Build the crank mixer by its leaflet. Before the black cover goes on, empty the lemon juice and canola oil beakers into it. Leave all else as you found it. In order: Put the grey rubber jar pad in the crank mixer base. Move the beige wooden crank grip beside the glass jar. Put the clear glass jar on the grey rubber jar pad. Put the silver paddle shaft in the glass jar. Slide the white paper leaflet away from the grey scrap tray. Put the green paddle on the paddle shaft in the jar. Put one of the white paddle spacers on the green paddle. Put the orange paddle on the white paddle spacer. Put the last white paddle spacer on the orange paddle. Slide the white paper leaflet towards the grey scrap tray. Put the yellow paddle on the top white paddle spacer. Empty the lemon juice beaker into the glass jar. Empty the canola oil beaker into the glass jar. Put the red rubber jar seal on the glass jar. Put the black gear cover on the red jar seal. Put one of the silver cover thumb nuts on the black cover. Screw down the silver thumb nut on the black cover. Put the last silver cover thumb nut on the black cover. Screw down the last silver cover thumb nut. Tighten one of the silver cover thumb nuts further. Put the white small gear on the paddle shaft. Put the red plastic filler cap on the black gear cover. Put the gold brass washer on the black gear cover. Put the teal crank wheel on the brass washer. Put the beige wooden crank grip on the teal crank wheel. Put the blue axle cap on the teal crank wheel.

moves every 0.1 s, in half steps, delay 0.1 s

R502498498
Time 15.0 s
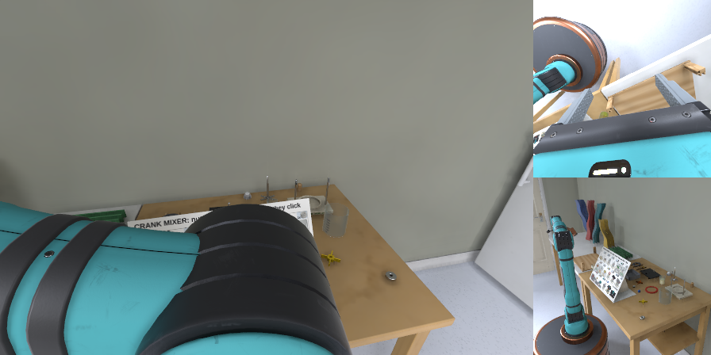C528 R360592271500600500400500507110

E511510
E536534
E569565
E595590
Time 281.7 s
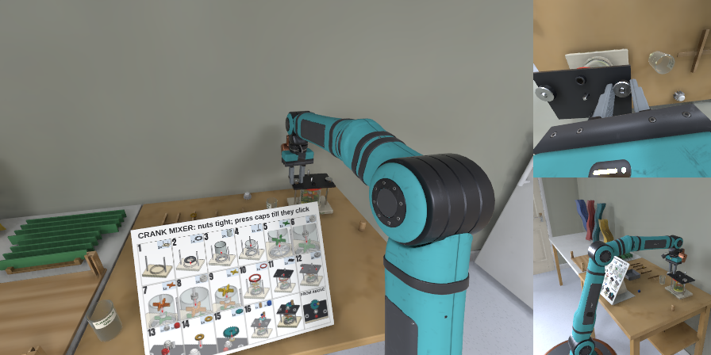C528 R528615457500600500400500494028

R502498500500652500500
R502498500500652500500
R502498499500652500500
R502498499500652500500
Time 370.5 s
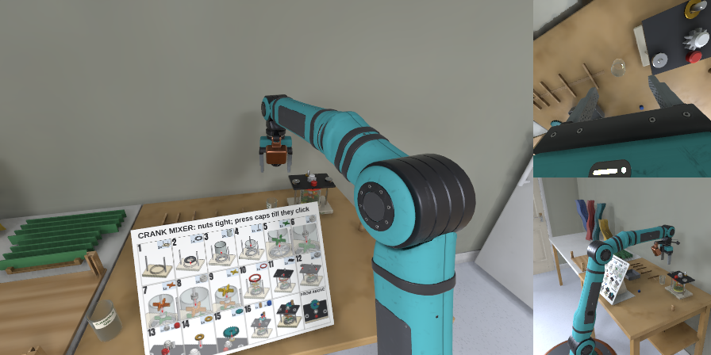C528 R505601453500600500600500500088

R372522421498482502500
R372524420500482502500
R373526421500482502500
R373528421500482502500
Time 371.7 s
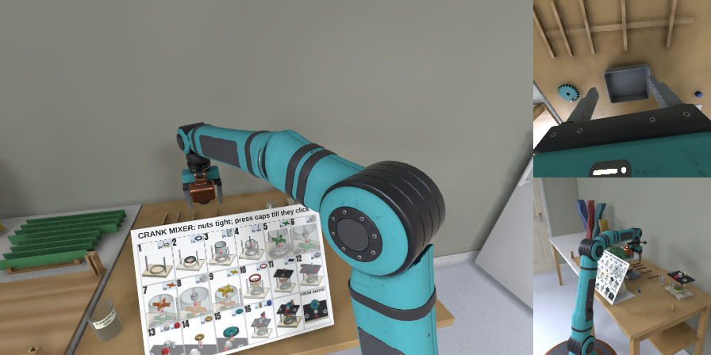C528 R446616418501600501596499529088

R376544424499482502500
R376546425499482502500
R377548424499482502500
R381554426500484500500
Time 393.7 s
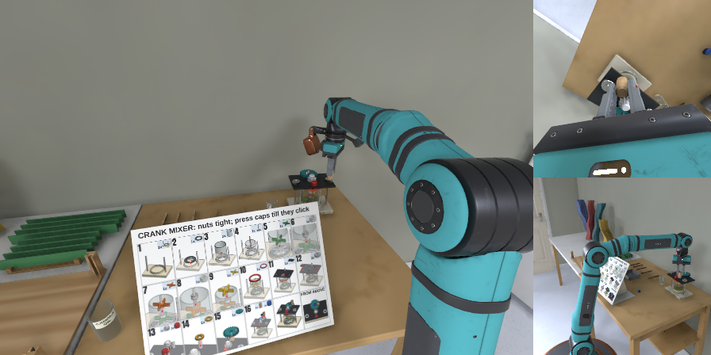C528 R557602454500600500448500415020

R412466579501508502500
R432486561
R454506542
R474510522
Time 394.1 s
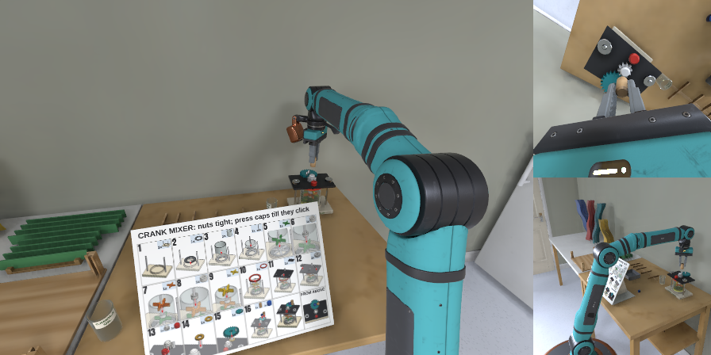C528 R544596466500600500444500417020

hold
R497502502
hold
hold
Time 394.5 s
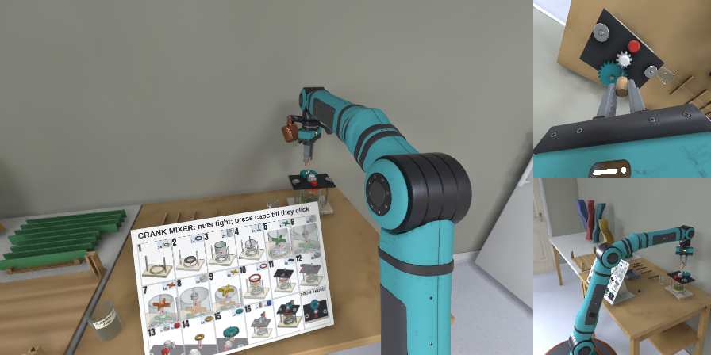C528 R540597469500600500444500417020

hold
hold
hold
hold
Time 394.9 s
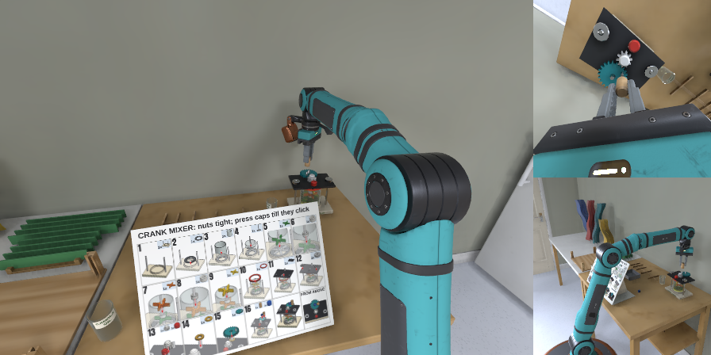C528 R540597470500600500444500417020

hold
hold
hold
R502516496
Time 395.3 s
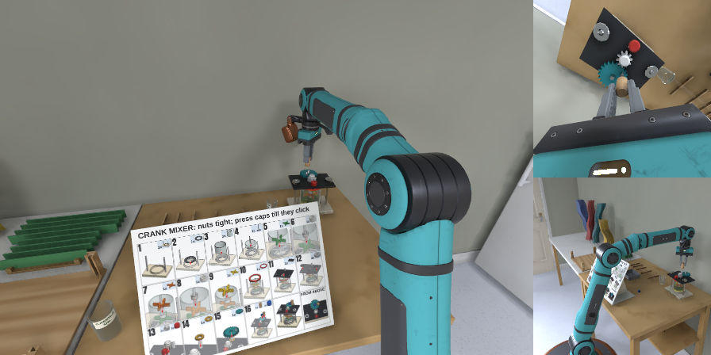C528 R540597470500600500444500417020

R502534496
R502542496
R503540498
R503534498
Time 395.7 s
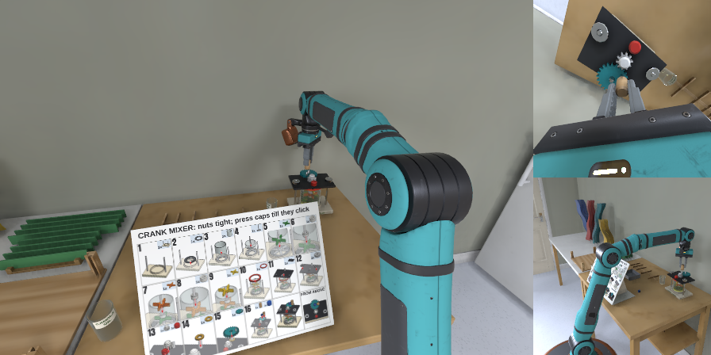C528 R540601469500600500444500417020

R503528498
R501528497
R501524497
R501518497
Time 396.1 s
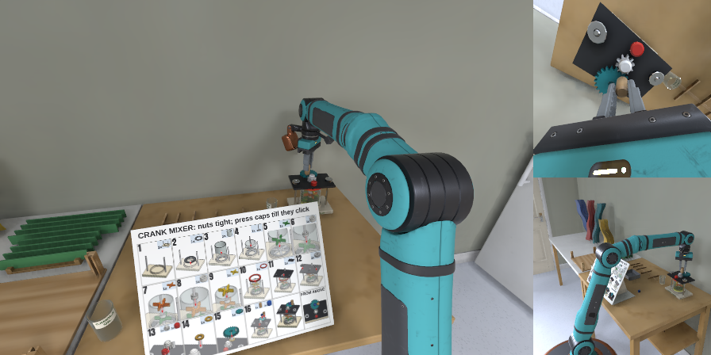C528 R541607469500600500444500417020

hold
hold
hold
hold
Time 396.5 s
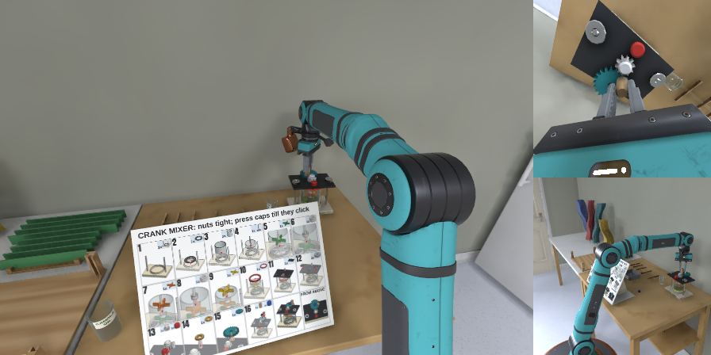C528 R541608469500600501444501417020

hold
hold
hold
hold
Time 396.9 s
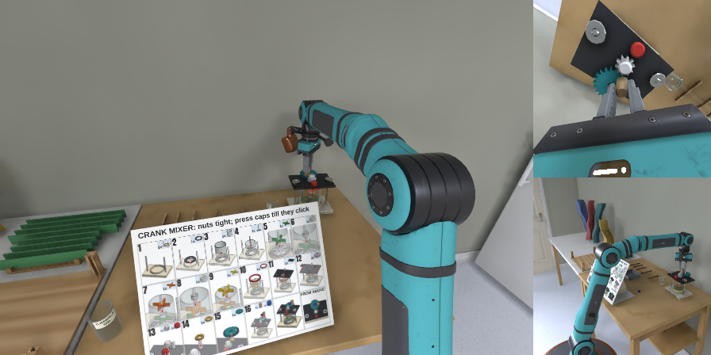C528 R541608469500600501444501417020

hold
hold
hold
hold
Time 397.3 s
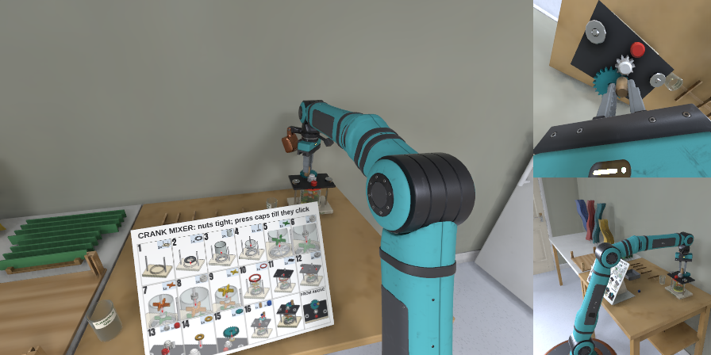C528 R541608469500600501444500417020

hold
hold
R502498499
R502492499
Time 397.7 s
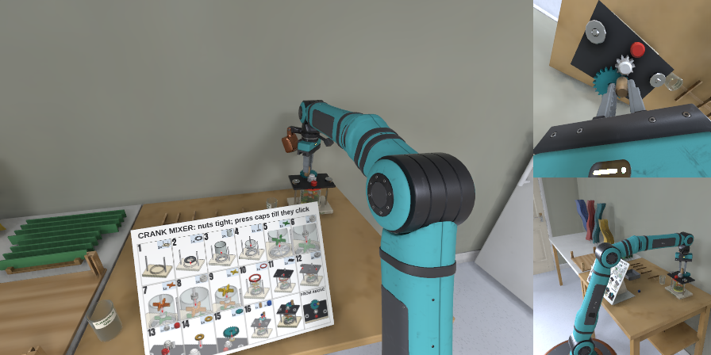C528 R541608469500600501444500417020

R501490497
R501490497
hold
hold
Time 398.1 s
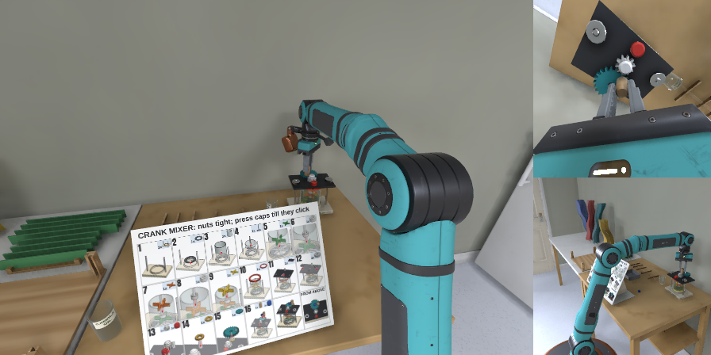C528 R541608469500600500444500417020

hold
hold
hold
hold
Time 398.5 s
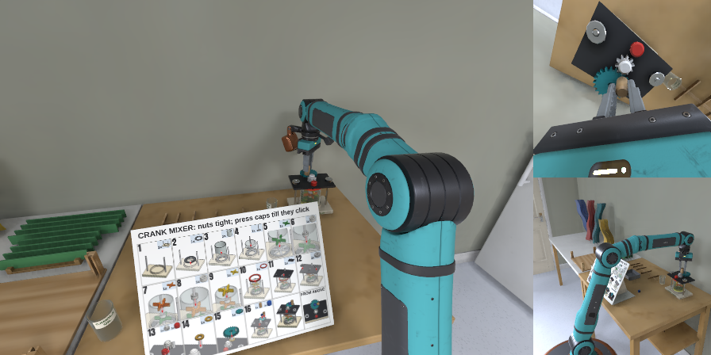C528 R541607469500600500444500417020

hold
hold
hold
R502500499
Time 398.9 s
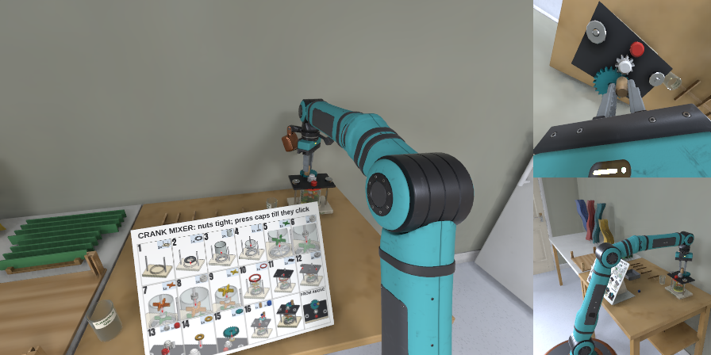C528 R541607469500600500444500417020

R502504499
hold
hold
hold
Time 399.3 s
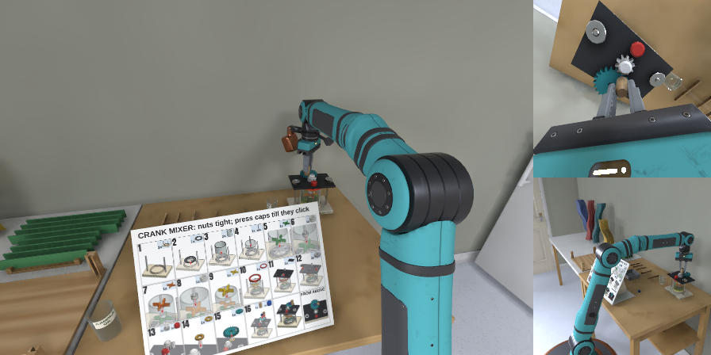C528 R541608469500600500444500417020

R501498497
hold
hold
hold
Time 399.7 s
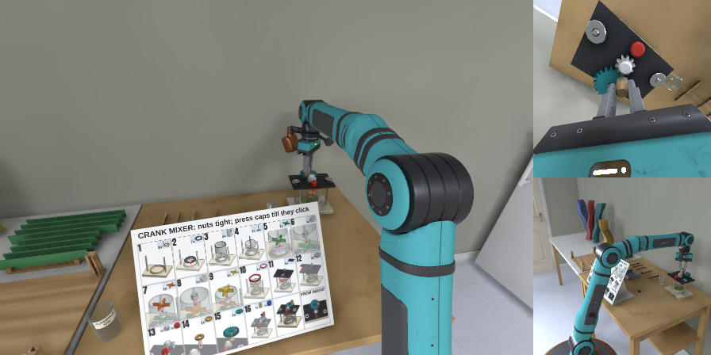C528 R541608469500600500444500417020

R501498497500500500515
R501498497500500500514
hold
hold
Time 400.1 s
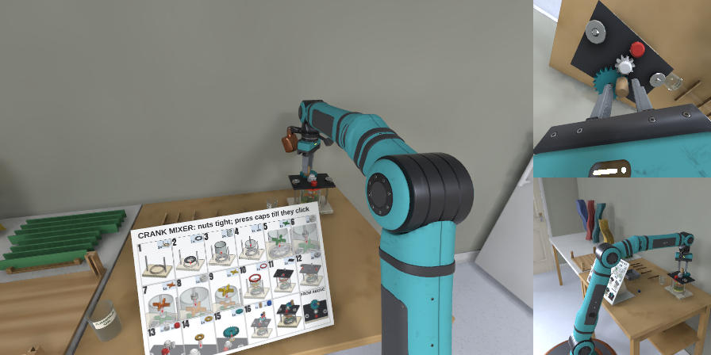C528 R540608469500600500444500417035

hold
hold
hold
hold
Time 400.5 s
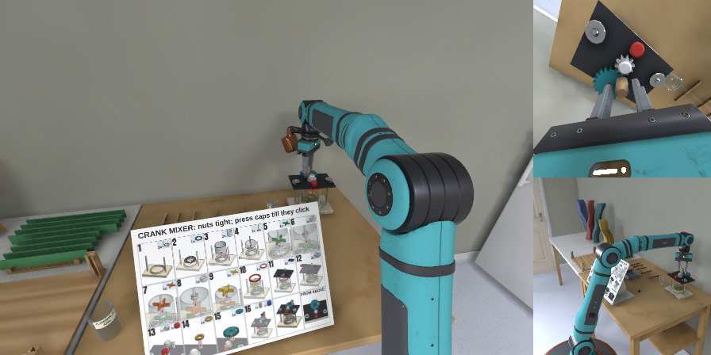C528 R540608469500600500444500417034

hold
hold
hold
hold
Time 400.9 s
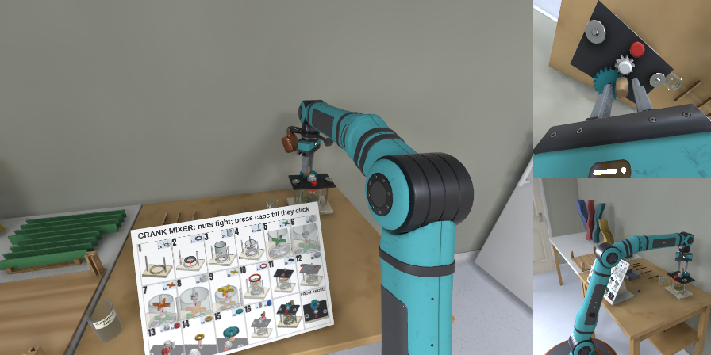C528 R540608469500600500444500417034

hold
hold
R502472499
R502448496
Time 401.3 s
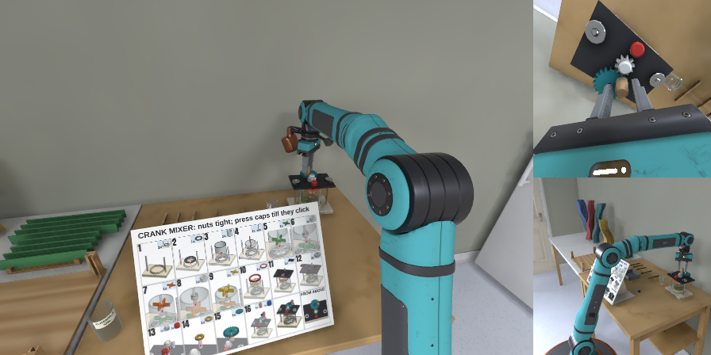C528 R540608469500600500444500417034

R499434488501498502500
R495438475502492503500
R484460448504484507500
R475480418508474512500
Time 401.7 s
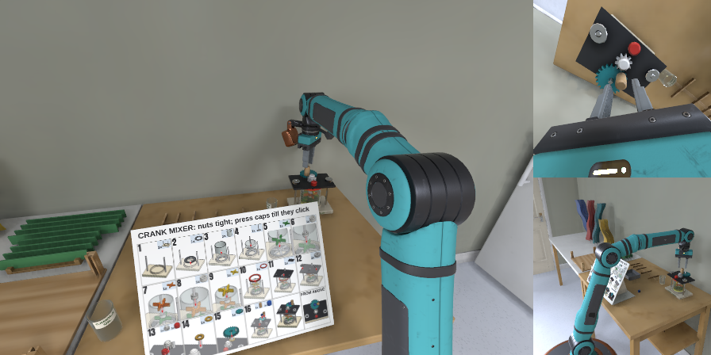C528 R540601468499600500445500417034

R465504389509464518500
R460526373509458520500
R457542365509456522500
R456554364508454523500
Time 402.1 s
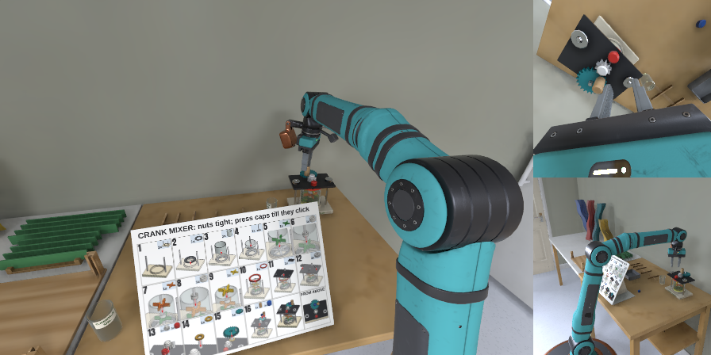C528 R536600454492600504459500409034

R456562363507454523500
R458566364505456524500
R457572364502456524500
R460576367500458522500
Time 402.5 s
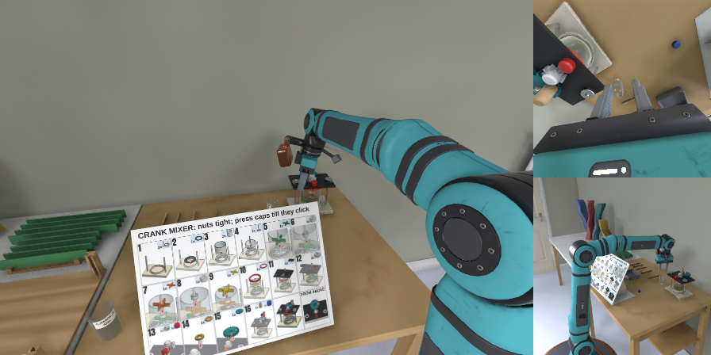C528 R529609434479598504482501402034

R460580368499458522500
R462584372499460522500
R463588376498462522500
R467590386497464520500
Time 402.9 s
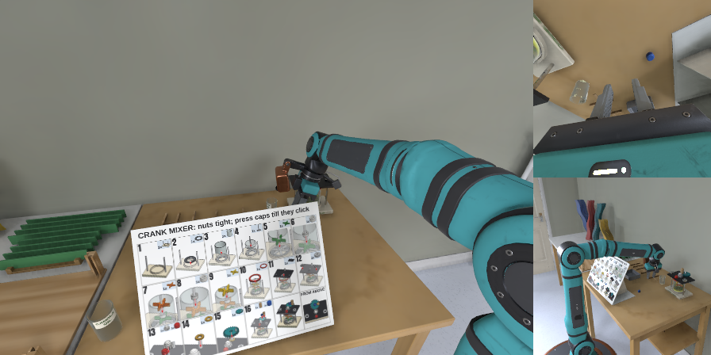C528 R522623412466594498507500400034

R475584409496472516500
R481574435496480512500
R491550462499488506500
hold
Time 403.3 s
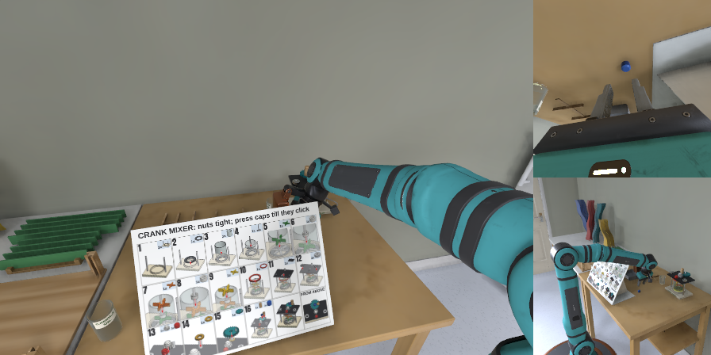C528 R517636398459591491522500402034

hold
hold
hold
hold
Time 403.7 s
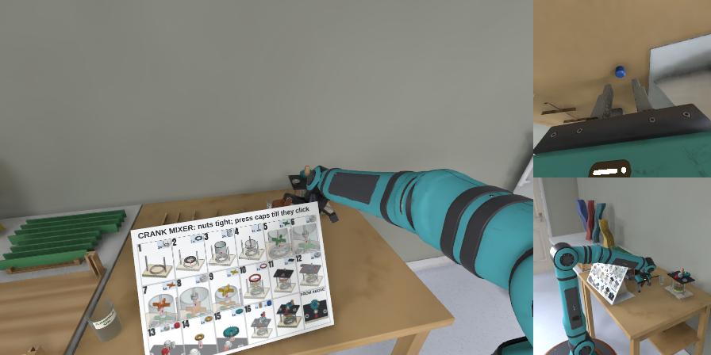C528 R517638397459591490523500403034

hold
hold
hold
hold
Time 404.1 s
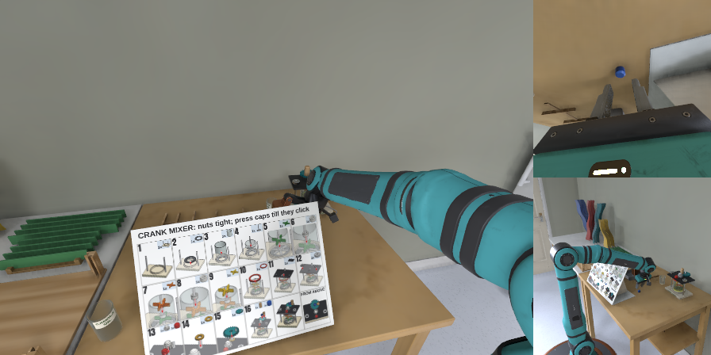C528 R517638397459591490523500403034

hold
hold
hold
hold
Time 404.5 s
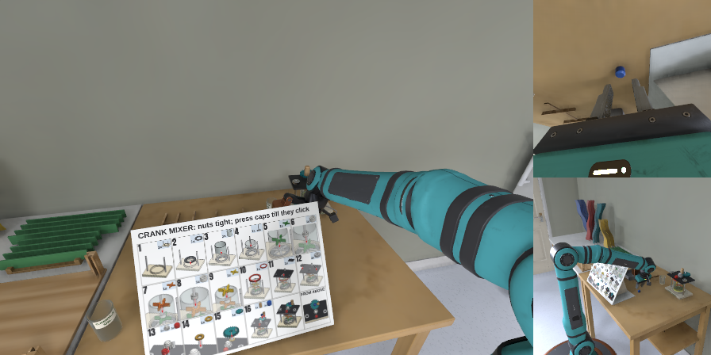C528 R517638397459591490523500403034

hold
hold
hold
hold
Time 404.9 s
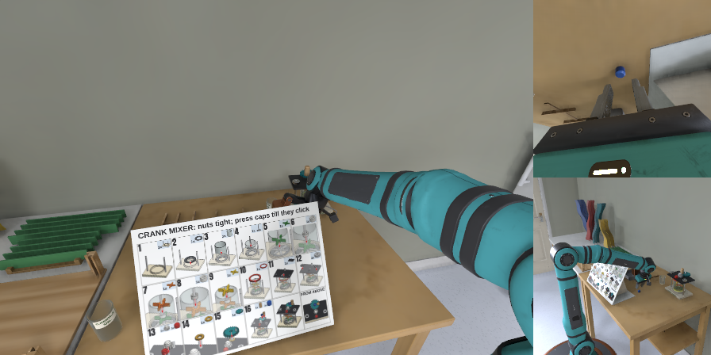C528 R517638397459591490523500403034

hold
hold
hold
hold
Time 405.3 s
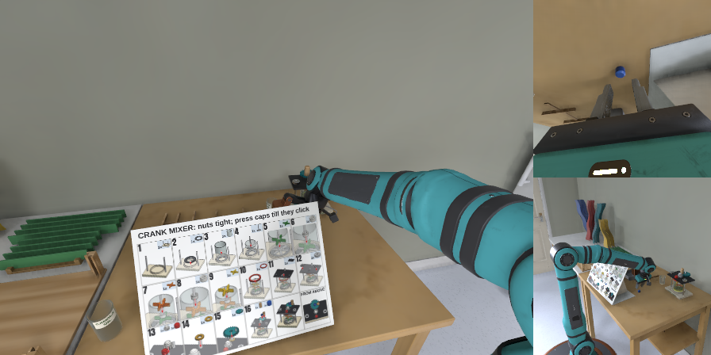C528 R517638397459591490523500403034

hold
hold
R499516498
R499534498
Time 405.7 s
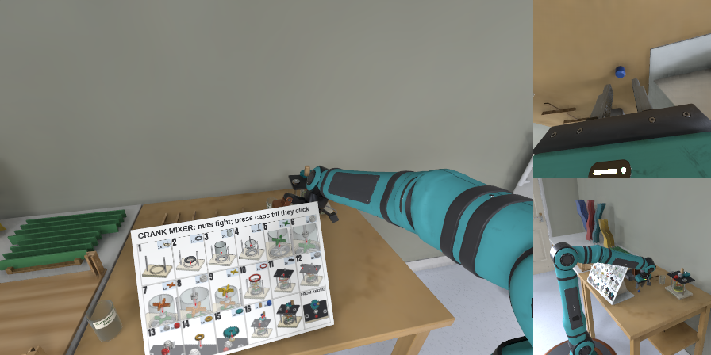C528 R517638397459591490523500403034

R499548498
R500550498
R500536498
hold
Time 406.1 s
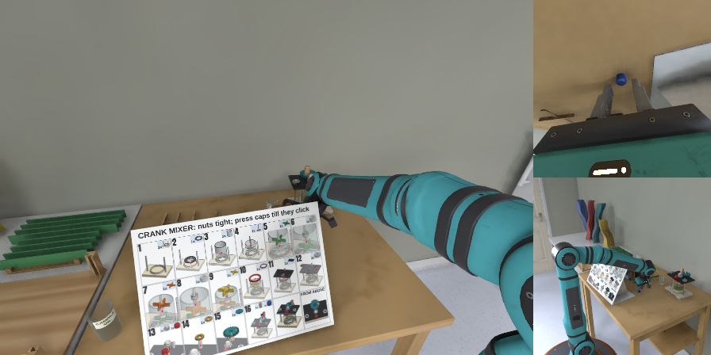C528 R517644397459591490523500403034

hold
hold
R500500498500500500466
hold
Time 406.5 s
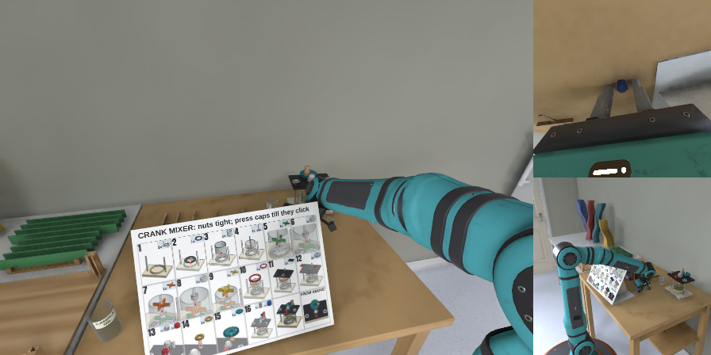C528 R517647397459591490523500403032

hold
hold
R500496498
R500482498
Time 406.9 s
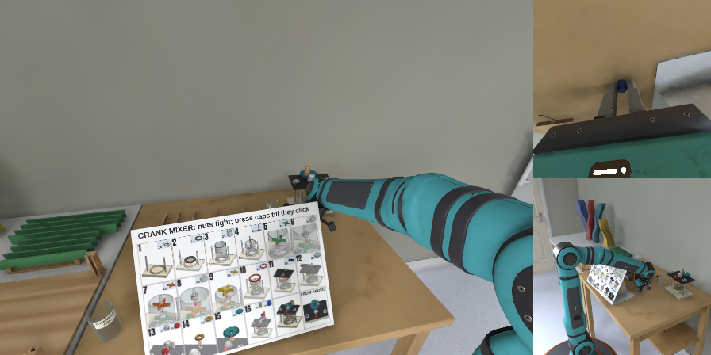C528 R517647397459591490523500403018

R500462498
R500440498
R502426499
R502426499
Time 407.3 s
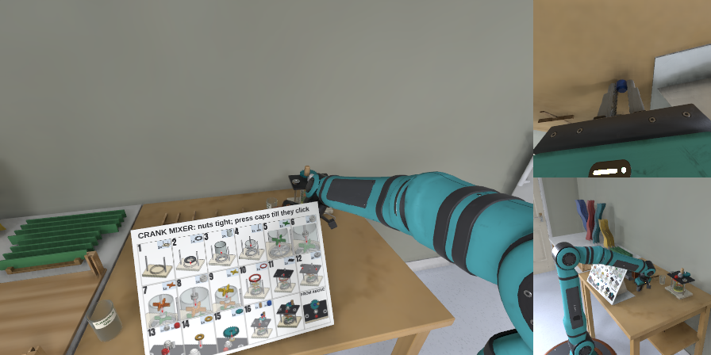C528 R517643397459591490523500403018

R500436498
R500456498
hold
hold
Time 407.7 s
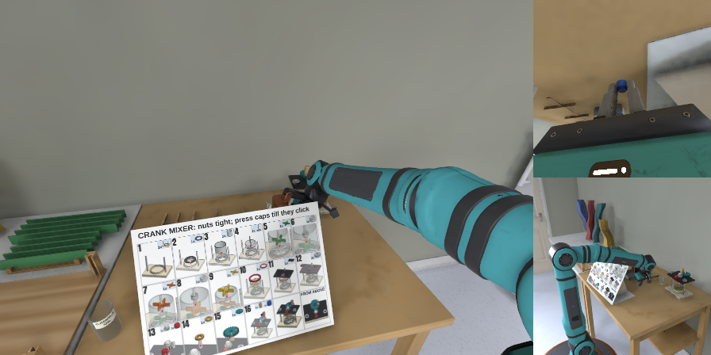C528 R517633397459591490523500403018

hold
hold
hold
hold
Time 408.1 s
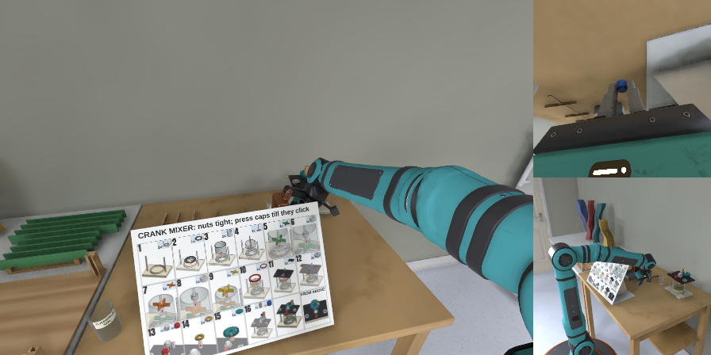C528 R517632397459591490523500403018

hold
hold
hold
hold
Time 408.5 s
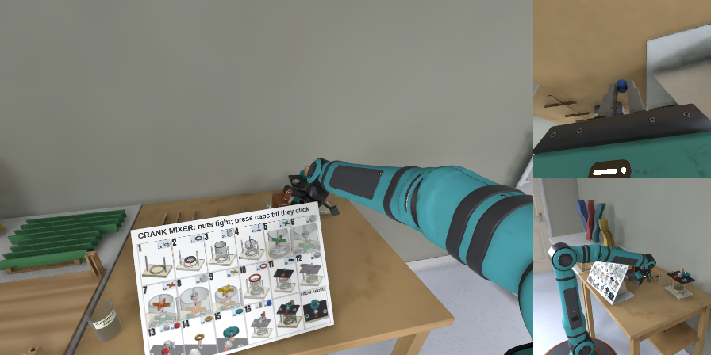C528 R517632397459591490523500403018

hold
R505476512500496500500
R509454529500492500500
R520432561500486500500
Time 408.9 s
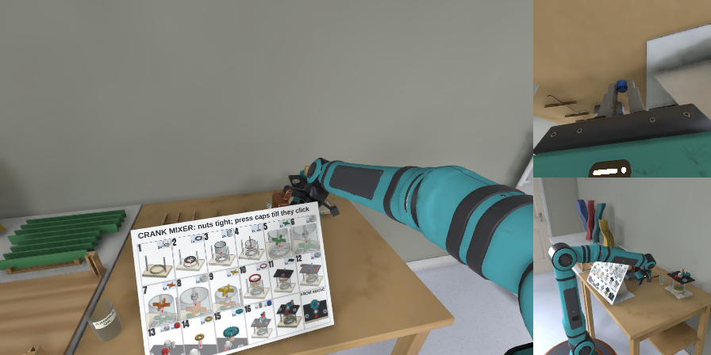C528 R517631397459591490524500403018

R529422586500480500500
R537420608500476500500
R540420621500472500500
R543426627500470500500
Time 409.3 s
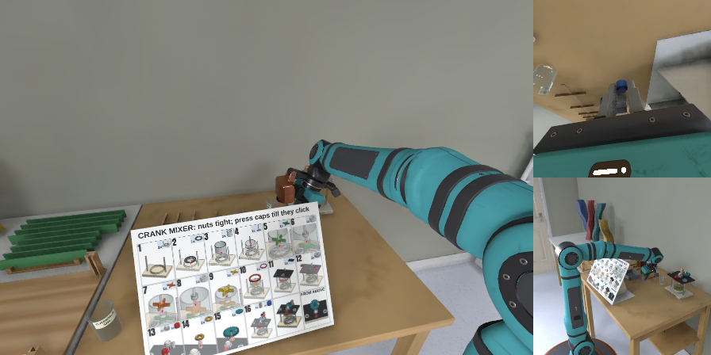C528 R521619410460591486534500406018

R544430632500468500500
R546434635500468500500
R546438635500468500500
R547442636500468500500
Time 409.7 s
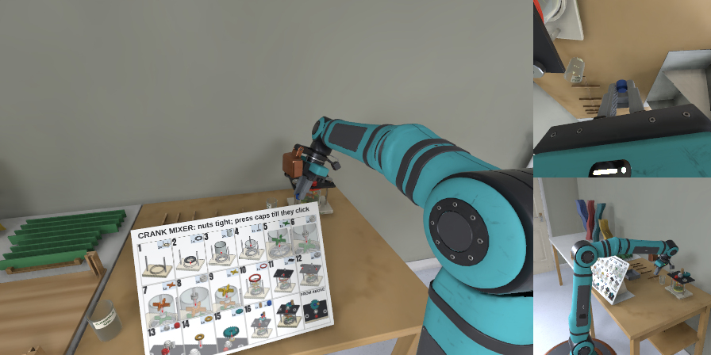C528 R527610428463591480547500412018

R547448637500468500500
R547452640500468500500
R548458642500468500500
R547468638500468500500
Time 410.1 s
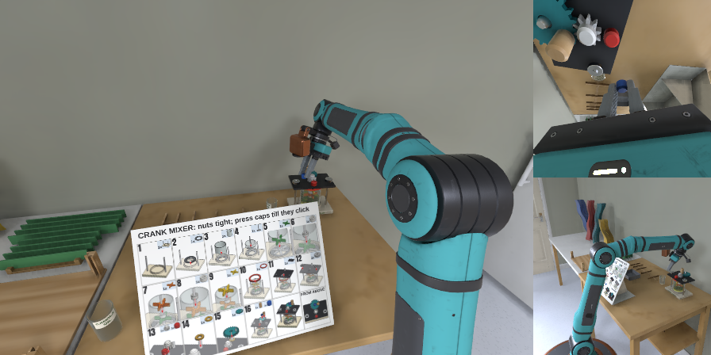C528 R534602449466591474561500421018

R543480628500470500500
R534498599500476500500
R525514571500482500500
R514516539
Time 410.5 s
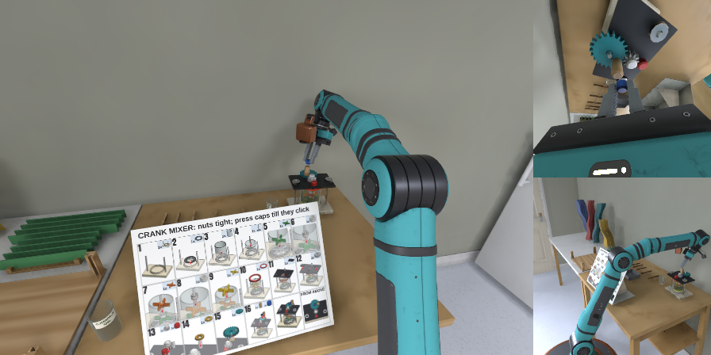C528 R541598469471591469573500432018

hold
hold
hold
hold
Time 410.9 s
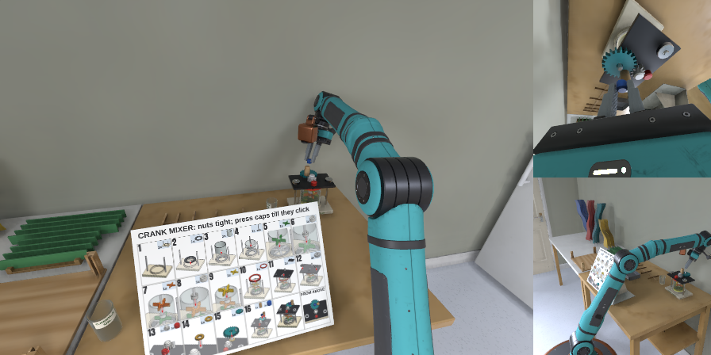C528 R543600474472591468576500435018

hold
hold
hold
hold
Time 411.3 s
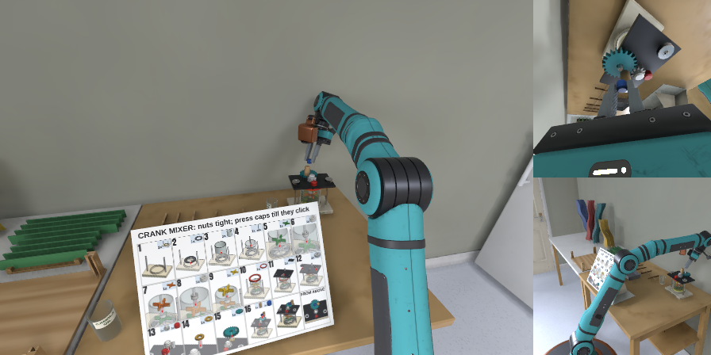C528 R543600475472591468576500435018

hold
R502516499
R503536497
R503548497
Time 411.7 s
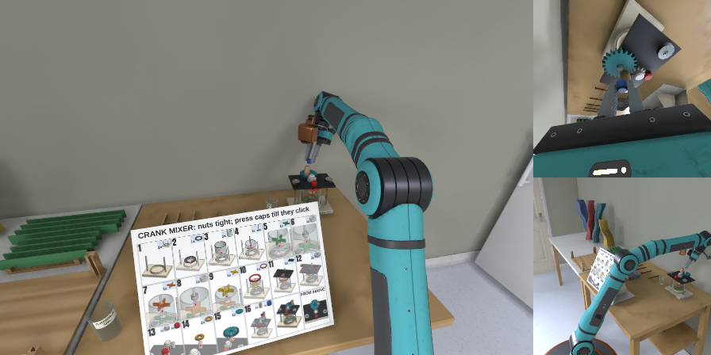C528 R543601475472591468576500435018

R502546496
R500538497
R500532497
R502530499
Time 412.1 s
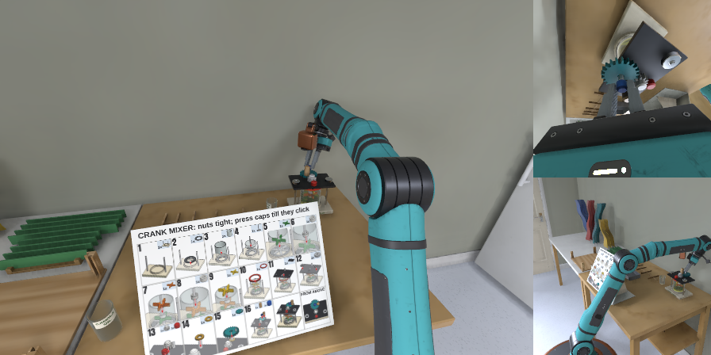C528 R543608474472590468576500435018

R502526499
R502518499
hold
hold
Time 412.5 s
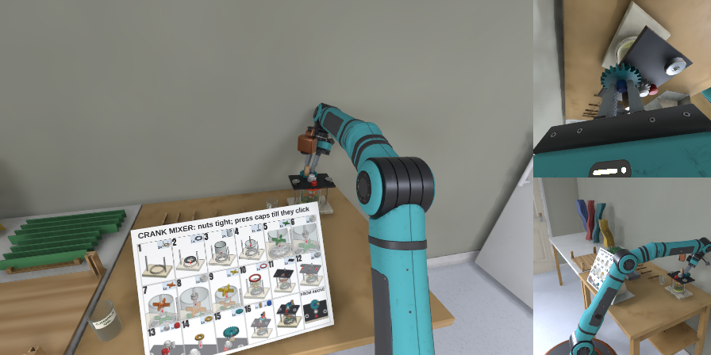C528 R543611474472591468576500435018

hold
hold
hold
hold
